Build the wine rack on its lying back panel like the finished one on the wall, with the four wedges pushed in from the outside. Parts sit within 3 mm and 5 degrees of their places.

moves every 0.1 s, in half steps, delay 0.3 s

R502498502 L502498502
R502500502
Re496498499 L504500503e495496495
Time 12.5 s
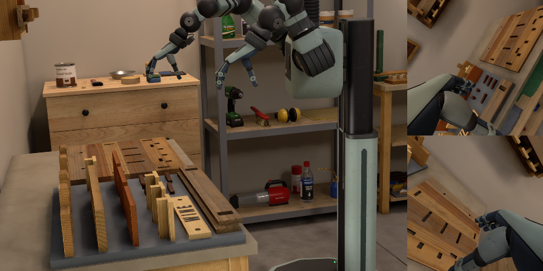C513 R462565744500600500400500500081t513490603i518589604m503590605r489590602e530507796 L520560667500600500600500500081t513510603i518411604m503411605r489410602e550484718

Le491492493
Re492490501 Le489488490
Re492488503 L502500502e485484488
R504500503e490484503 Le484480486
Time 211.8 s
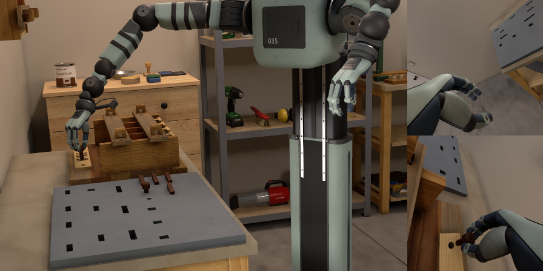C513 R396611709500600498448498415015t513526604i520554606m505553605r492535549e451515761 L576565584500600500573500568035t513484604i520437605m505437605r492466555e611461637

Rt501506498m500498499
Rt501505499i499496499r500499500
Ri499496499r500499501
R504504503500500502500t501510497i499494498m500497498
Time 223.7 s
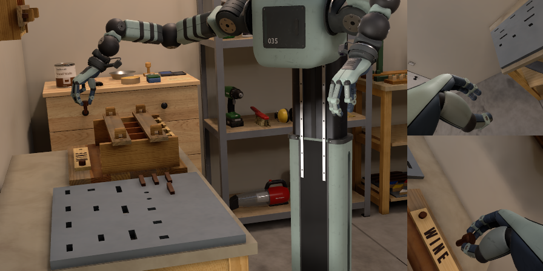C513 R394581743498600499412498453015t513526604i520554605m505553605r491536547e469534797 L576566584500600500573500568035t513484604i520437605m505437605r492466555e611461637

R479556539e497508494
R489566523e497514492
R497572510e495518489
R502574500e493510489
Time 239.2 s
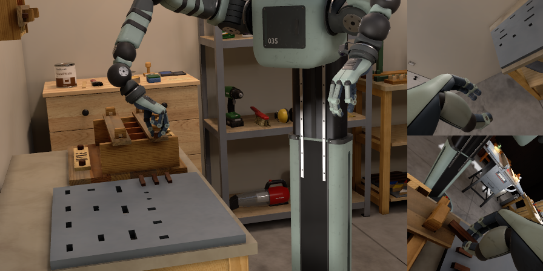C513 R459597683498600500600502492007t513529604i520549606m505549605r491536547e459494721 L576566584500600500573500568035t513484604i520437605m505437605r492466555e611461637

R495506520497494490500
R493506519499496494500
R496500514
R497498508
R494498503
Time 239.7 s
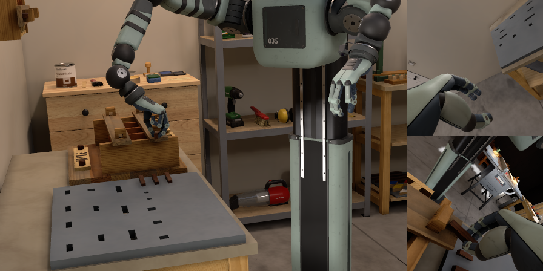C513 R458598685502600500600498494007t513529604i520549606m505549605r491536547e458495722 L576566584500600500573500568035t513484604i520437605m505437605r492466555e611461637

R494500501500498500500
R496500501500494500500
R501498506500488500500
R509498509500480500500t500511497
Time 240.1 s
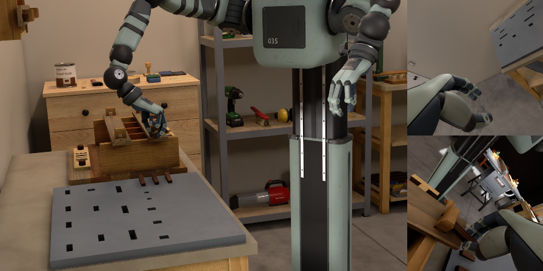C513 R457598687503600500600497495007t513529604i520549606m505549605r491536547e458496723 L576566584500600500573500568035t513484604i520437605m505437605r492466555e611461637

R515498510500472500500
R517498508500468500500
R512498504500478500500
Rt500510497m500496498
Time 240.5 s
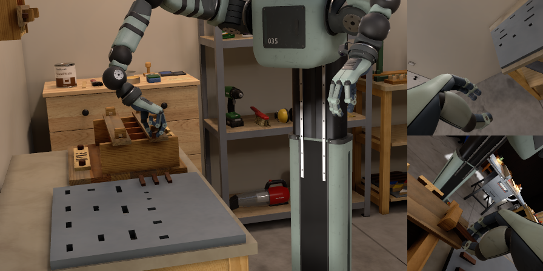C513 R457598688503600500600497507008t514529604i520549606m505549605r491536547e460495718 L576566584500600500573500568035t513484604i520437605m505437605r492466555e611461637

Rt500509497i499494498m500497498
Rt500508497
Ri499495498
hold
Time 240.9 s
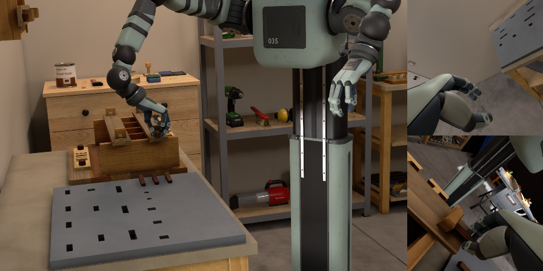C513 R459598688503600501598497520008t513529604i520549606m505549605r491536547e462495715 L576566584500600500573500568035t513484604i520437605m505437605r492466555e611461637

R503500504500498502500t501512496i498493497m500495498
R504500513502494502500t501515495i498492497m500494498
R504500517504492503500t502517494i498491497m500493497
R502500516506494503500
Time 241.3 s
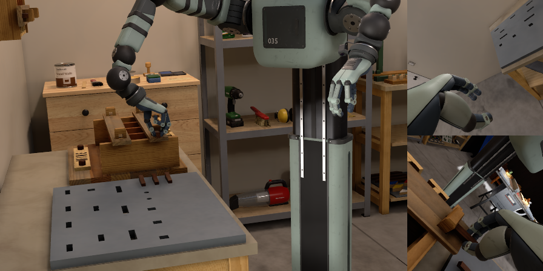C513 R459598688503600501598497519008t513529604i520549605m505549605r491536547e462494715 L576566584500600500573500568035t513484604i520437605m505437605r492466555e611461637

R500500514
R498500516498500500500t502515495
R498500518494500499500
R498498518494500499500t501513495i499492497m499494497e489500519
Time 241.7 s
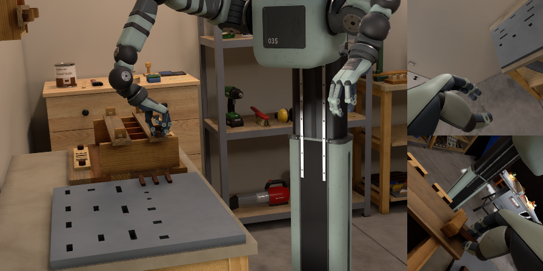C513 R459599691501600503597498524007t513529604i519549605m506549605r491536547e464493713 L576566584500600500573500568035t513484604i520437605m505437605r492466555e611461637

R498498512t501512496i499493498m499495498e492500515
Re495504505
hold
Rt501511496
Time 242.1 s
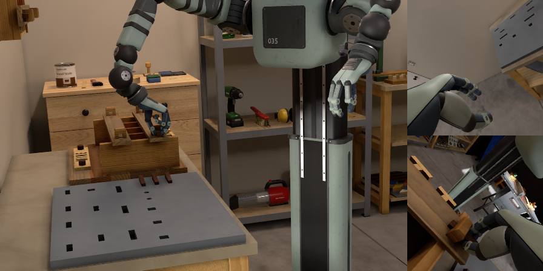C513 R459599694502600500597498524007t513529604i520549605m505549605r491536547e462492717 L576566584500600500573500568035t513484604i520437605m505437605r492466555e611461637

Ri499494498m500496498
R502498502498500500500t501505499i500497499m500498499
Rt500501500i500499500m500499500
Rt500499500i500501500m500501500
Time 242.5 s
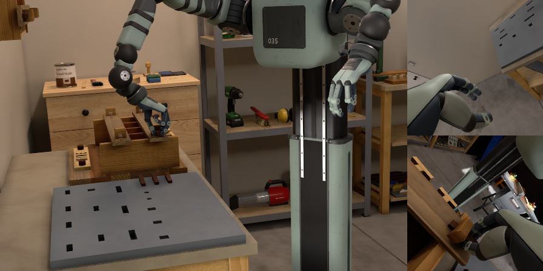C513 R458599694502600501597498524007t513529604i520549606m505549605r491536547e462492717 L576566584500600500573500568035t513484604i520437605m505437605r492466555e611461637

hold
Rt500500499i500501500m500501500
Rt500499500i500502500m500501500
Rt500495500i500506500m500505500
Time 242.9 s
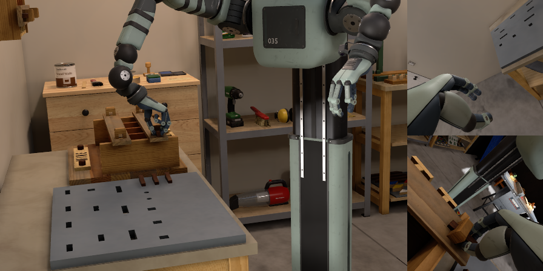C513 R459599694502600500597498524010t512527605i520550606m505550605r491536547e462492717 L576566584500600500573500568035t513484604i520437605m505437605r492466555e611461637

Rt500494500i500508499m500506500r500499504
Ri500506499r500498505
Rt500498500i500503500r500498506
Rr500499504
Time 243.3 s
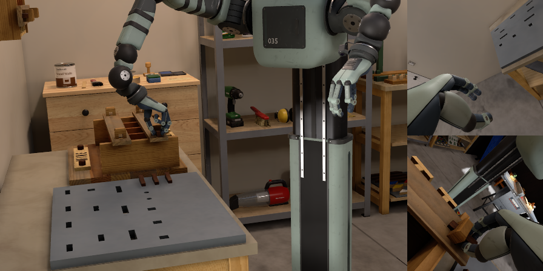C513 R459599694502600500597498524014t512526604i520552606m505552605r491536547e462492717 L576566584500600500573500568035t513484604i520437605m505437605r492466555e611461637

Rr500500503
Ri500499500
R502496502r500500502
hold
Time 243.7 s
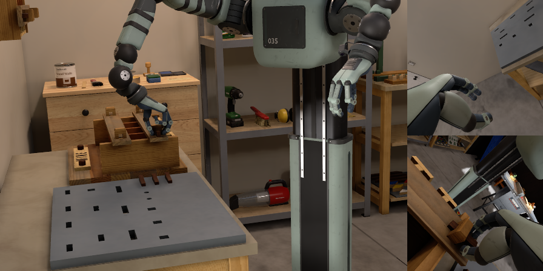C513 R459599694502600500597498524024t512521604i520558606m505557605r491534553e462492717 L576566584500600500573500568035t513484604i520437605m505437605r492466555e611461637

R500494502
R500484500500504500500
R502470498500512500500
R505468495500530500500
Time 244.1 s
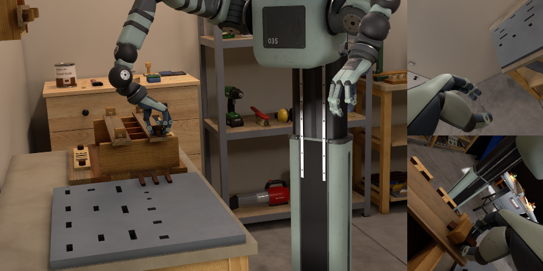C513 R459598694502600500597498524023t512521604i520557606m505557605r491534556e462492717 L576566584500600500573500568035t513484604i520437605m505437605r492466555e611461637

R506476489500550500500
R508486485500562500500
R508494483500564500500
R506498483500566500500
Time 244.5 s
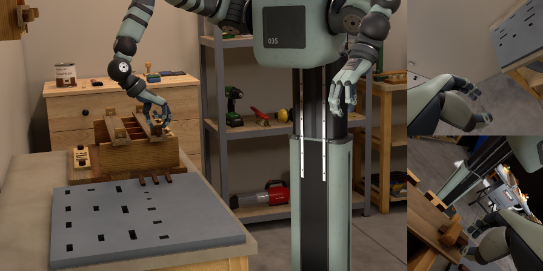C513 R459593693502600500600499507023t512521604i520557606m505557605r491534556e461488722 L576566584500600500573500568035t513484604i520437605m505437605r492466555e611461637

R506498483502566500500
R508498483502566500500
R509498481500566500500
R508498483500566500500
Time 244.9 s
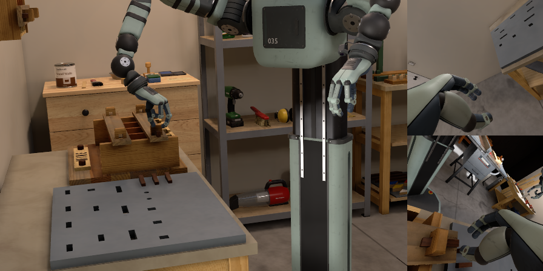C513 R460592689501600500588499453023t512521604i520557606m505557605r491534556e456489740 L576566584500600500573500568035t513484604i520437605m505437605r492466555e611461637

R508498483500566500500
R508496483500566502500
R508498483500566502500e499506524
R506498483500566500500e498506512
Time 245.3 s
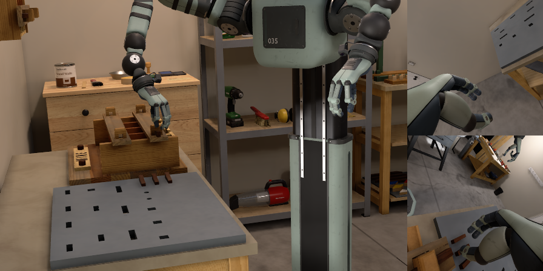C513 R461592685501600500559499419023t512521604i520557606m505557605r491534556e455490748 L576566584500600500573500568035t513484604i520437605m505437605r492466555e611461637

R506498483500566500500e499504494
R506498483500566500500e499498476
R506500483500566500500e502492456
R506500483502568500500e507486436
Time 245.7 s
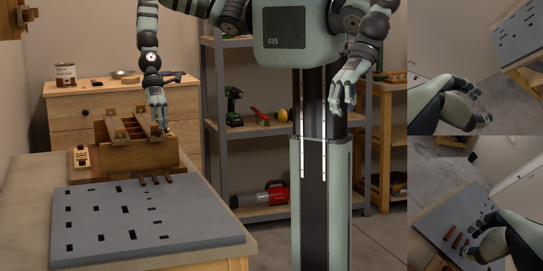C513 R463592680500600500505500400023t512521604i520557606m505557605r491534556e455491753 L576566584500600500573500568035t513484604i520437605m505437605r492466555e611461637

R506500483502568500500
R504498482500566502500
R506498485500566502500
R506500483500566500500
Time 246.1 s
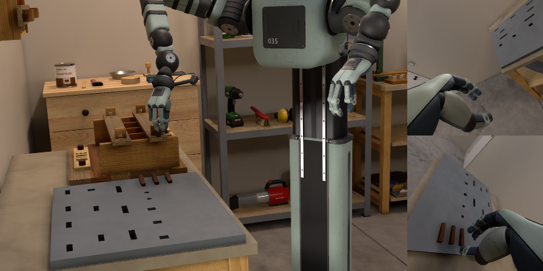C513 R464592677501600501462501408023t512521604i520557606m505557605r491534556e455489745 L576566584500600500573500568035t513484604i520437605m505437605r492466555e611461637

R504506482498568500500
R502520484500568500500e555526388
R502542484500566500500e546554401
R502568488500554502500
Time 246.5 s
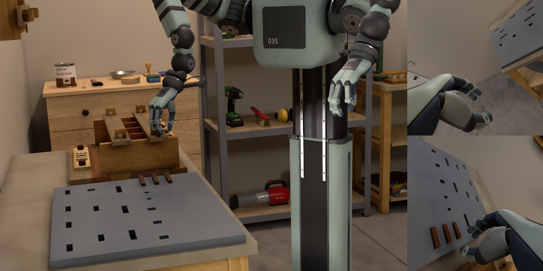C513 R466592672500600501423501437023t512521604i520557606m505557605r491534556e464484720 L576566584500600500573500568035t513484604i520437605m505437605r492466555e611461637

R501588494500530502500
R500592500498512500500
R499578504
R499554504
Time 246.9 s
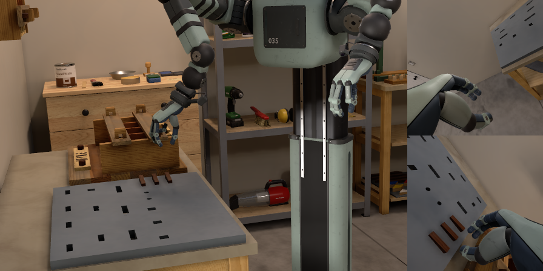C513 R467604669500600501403500474023t512521604i520557606m505557605r491534556e475494699 L576566584500600500573500568035t513484604i520437605m505437605r492466555e611461637

R499524504500500500500
hold
R500498502
hold
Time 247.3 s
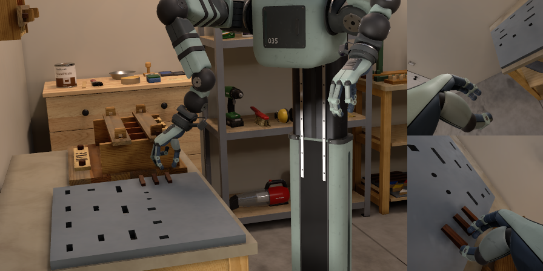C513 R467619669500600500403500477023t512521604i520557606m505557605r491534556e476509693 L576566584500600500573500568035t513484604i520437605m505437605r492466555e611461637

R500506502
R502524502
R500534502t500503500i500496500m500497500
R498526502t500505500i500494500m500495500
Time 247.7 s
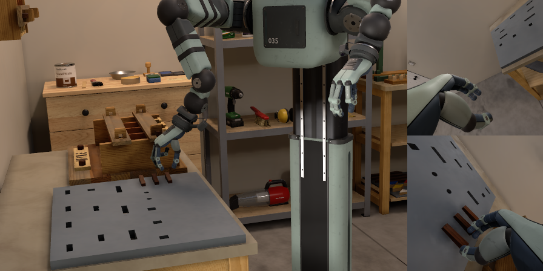C513 R467619669500600500403500477023t512521604i520557606m505557605r491534556e476509693 L576566584500600500573500568035t513484604i520437605m505437605r492466555e611461637

R498514502i500494500m500495500
Rt500504500i500494500m500495500
Rt500504500m500496500
Rt500504500
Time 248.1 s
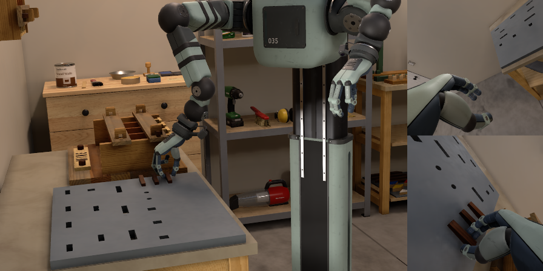C513 R467625669500600500403500477016t512524604i520553606m505554605r491534556e477514692 L576566584500600500573500568035t513484604i520437605m505437605r492466555e611461637

Rt500503499i500497499m500498499
Rt502513496i499492497m500494497r500500498
R499494504t503521491i498488495m499490494
R499484504t502518493i498490496m499491496r500500497
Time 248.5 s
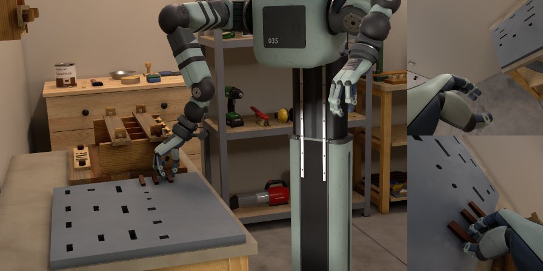C513 R467626669500600500403500477010t512527605i520549606m505550606r491534556e477515692 L576566584500600500573500568035t513484604i520437605m505437605r492466555e611461637

R500478502
R502476502t502516494r500500498
R502472502m500492497r500500498
R500470502t502514495i498491497m500493497r500500498
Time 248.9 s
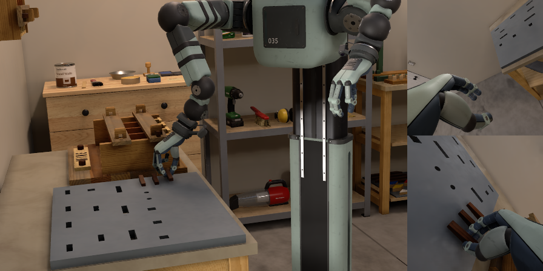C513 R466623669500600500403500477007t513529604i520548605m505549605r491534553e477514692 L576566584500600500573500568035t513484604i520437605m505437605r492466555e611461637

R499476504t502513495r500500498
R499488504t502512496i498492497m500494497r500501498
Rt501511497i498493498r500501498
R500498502m500495498r500501498
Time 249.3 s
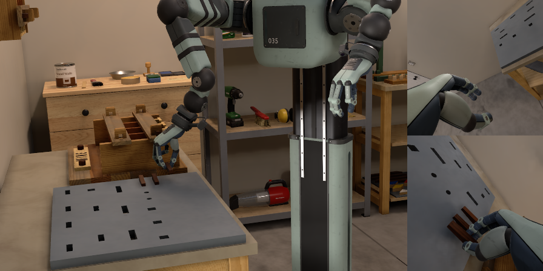C513 R467617669500600500403500477007t512528604i520548605m505549605r491534551e476508693 L576566584500600500573500568035t513484604i520437605m505437605r492466555e611461637

Rt501511497i499494498r500501498
Rt501510497m500496499
Rt501509497i499495498r500501499
R499500504t501508498m499497499
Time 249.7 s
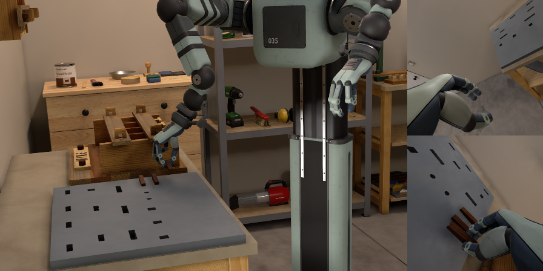C513 R466617669500600500403500477008t512528604i520547606m505548605r491535548e476507693 L576566584500600500573500568035t513484604i520437605m505437605r492466555e611461637

Rt501507498i499496498
hold
Ri499496499
Rt502509497
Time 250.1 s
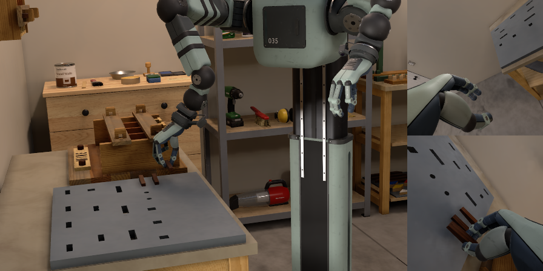C513 R466617669500600500403500477008t512527604i520547605m505549606r491536547e476507693 L576566584500600500573500568035t513484604i520437605m505437605r492466555e611461637

R500496502t502510497i499494498m500496498
R500476502
R499452504
R499426506500494500500e490440527
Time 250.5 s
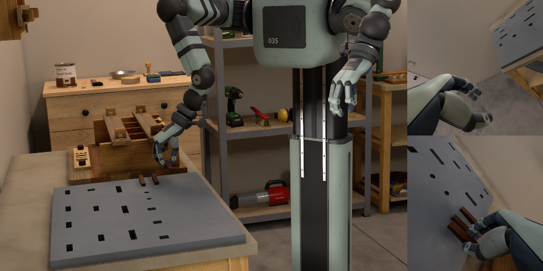C513 R466617669500600500403500477008t513528604i520548606m505549606r491536547e476507693 L576566584500600500573500568035t513484604i520437605m505437605r492466555e611461637

R495412507500484500500e486424543
R488426511500466500500t501510497e471430563
R482452514500446500500
R478474517500438500500
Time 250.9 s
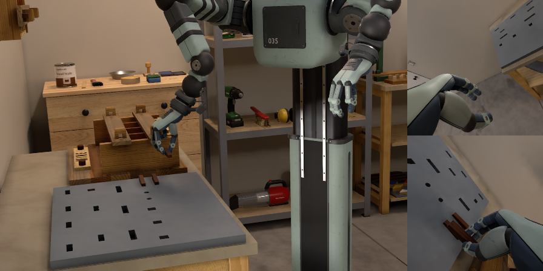C513 R466605669500600500403500474008t513528604i520548606m505549605r491536547e475499696 L576566584500600500573500568035t513484604i520437605m505437605r492466555e611461637

R478488517500438498500m500495498
R478496515500436498500
R478498515498434500500
R478498513498434502500
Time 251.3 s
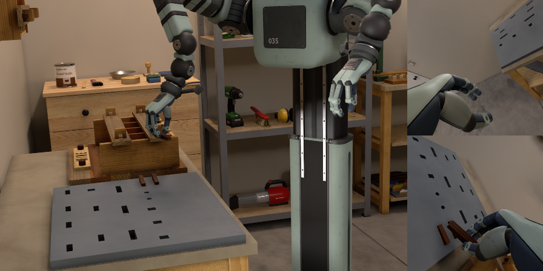C513 R461595672500600501424501434008t513528604i520548606m505549605r491536547e463486720 L576566584500600500573500568035t513484604i520437605m505437605r492466555e611461637

R478498513498436502500
R478498511500436500500
R478498511500434500500
R476498511500434500500
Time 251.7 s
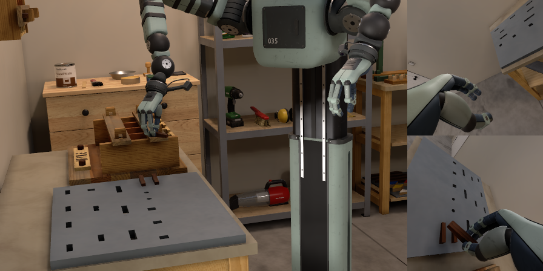C513 R455595675500600500464500407008t513528604i520548606m505549605r491536547e456489741 L576565584500600500573500568035t513484604i520437605m505437605r492466555e611461637

R477500509500436500500
R477500509500438502500
R475500509500436502500
R475498507500436500500
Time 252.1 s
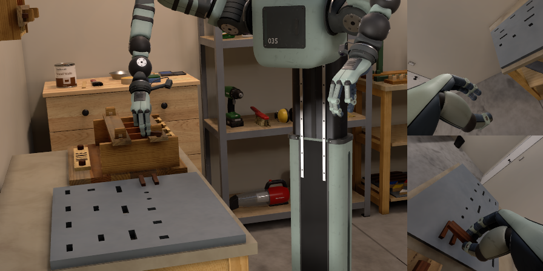C513 R450595677500600500512500401008t513528604i520548606m505549605r491536547e455491745 L576566584500600500573500568035t513484604i520437605m505437605r492466555e611461637

R475498505500436500500
R475500503500438500500
R474500500502438500500
R474498500502438500500
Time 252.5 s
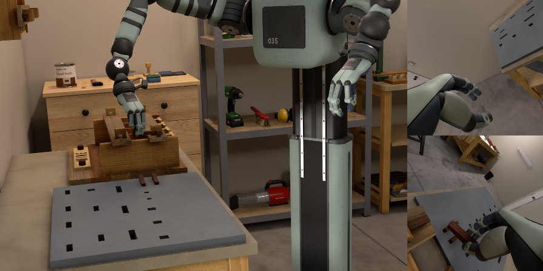C513 R444595678499600500553500415008t513528604i520548606m505549605r491536547e454493740 L576566584500600500573500568035t513484604i520437605m505437605r492466555e611461637

R474498500500438502500
R474500500500438502500
R474502500502442502500
R480508501502452500500
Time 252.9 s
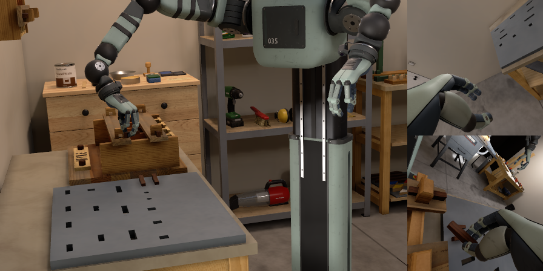C513 R438595678499600500586501449008t513528604i520548606m505549605r491536547e454500730 L576566584500600500573500568035t513484604i520437605m505437605r492466555e611461637

R486514502500466500500
R494510503500482500500
hold
hold
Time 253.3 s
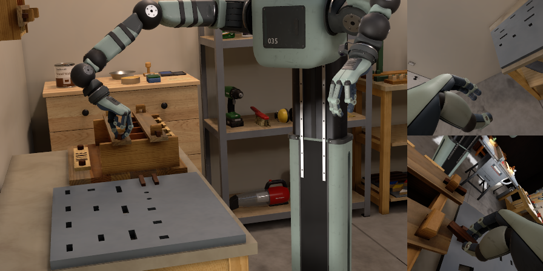C513 R433596678498600500599502488008t513528604i520548606m505549605r491536547e456512720 L576566584500600500573500568035t513484604i520437605m505437605r492466555e611461637

hold
hold
hold
hold
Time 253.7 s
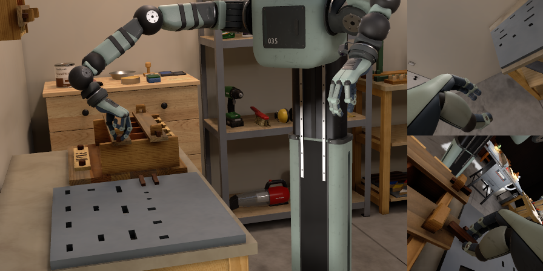C513 R432597678498600500600502493008t513528604i520548606m505549605r491536547e456516719 L576566584500600500573500568035t513484604i520437605m505437605r492466555e611461637

hold
R501502510499500496500
R498506518499500490500
R497506520499500492500
R498502516
R497498508
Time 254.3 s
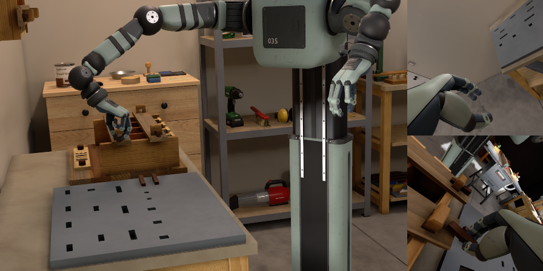C513 R432597678500600500600500493008t513528604i520548606m505549605r491536547e456516719 L576566584500600500573500568035t513484604i520437605m505437605r492466555e611461637

R496498503
R496498501
R498498502500496500500
R503498506500488500500
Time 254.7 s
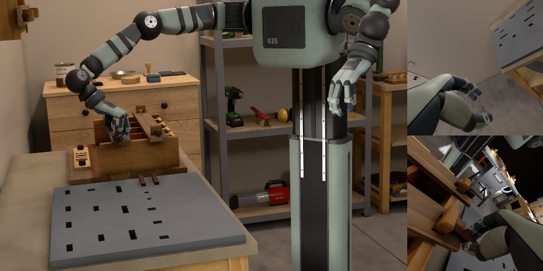C513 R431598681503600499600497493008t513528604i520548606m505549605r491536547e455521721 L576566584500600500573500568035t513484604i520437605m505437605r492466555e611461637

R511498510500480500500
R515498510500470500500
R517498508500468500500
R513498506500480500500
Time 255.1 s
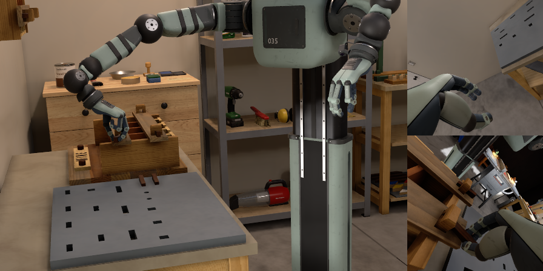C513 R430599681503600500600497497008t513528604i520548606m505548605r491536547e456522720 L576566584500600500573500568035t513484604i520437605m505437605r492466555e611461637

hold
hold
hold
R505498507500492502500
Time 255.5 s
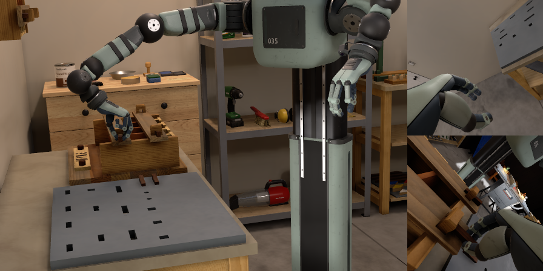C513 R433598682504600501599496516008t513528604i520548606m505548605r491536547e457521718 L576566584500600500573500568035t513484604i520437605m505437605r492466555e611461637

R504498513502486502500
R504496513504488503500
R504498515506492501500
R502500518502496500500
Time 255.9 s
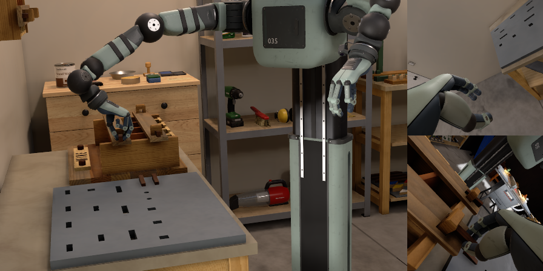C513 R433599683503600501598497519008t513528604i520548606m505548605r491536547e457521717 L576566584500600500573500568035t513484604i520437605m505437605r492466555e611461637

R499500520498498500500
R497498520496500499500
R500498516494500499500
R503498508
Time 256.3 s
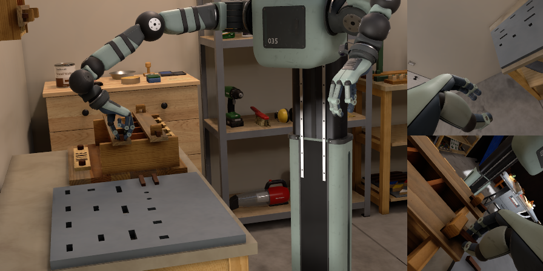C513 R433599686502600503597497525008t513528604i520548606m505548605r491536547e457520717 L576566584500600500573500568035t513484604i520437605m505437605r492466555e611461637

hold
Rt499509497m500497498
hold
hold
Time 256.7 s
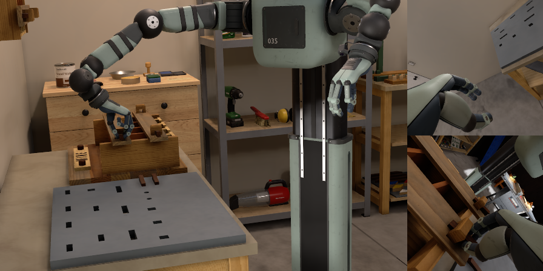C513 R432599688503600500597497526008t513528604i520548606m505548605r491536547e456518719 L576566584500600500573500568035t513484604i520437605m505437605r492466555e611461637

R501498504t500511497m500496498
Rt500512496i498493497m500495498
R501498504i498492497
R501498506
Rt501512496
